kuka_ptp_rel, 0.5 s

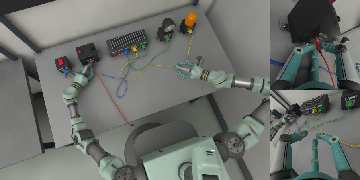R joints 91 77 -118 126 7 -14 -129, 490 -241 140, 68 59 -44, 1 -60 -80, 20, tips 0 -31 147, 10 6 146, -10 5 146. L joints 41 30 -28 47 -72 53 -111, 712 260 31, 71 -68 -21, 7 -23 97, 5, tips 0 21 146, 4 -2 145, -6 -2 146. Torso joints 405. Base. Camera 200 146 1129, 23 -10 -97, -32 -95 2

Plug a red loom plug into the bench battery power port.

R: PTP_REL {A1 -0.04, A2 -0.13, A3 0.02, A4 -0.22, A5 -0.01, A6 0.13, A7 0.02}
R: GRIP(20.2)
L: PTP_REL {A1 2.05, A2 -1.47, A3 -0.35, A4 -3.70, A5 -0.06, A6 1.04, A7 -1.81}
L: GRIP(22.6)
SET_base({forward -0.1, left 0.0, turn_left 0.05})
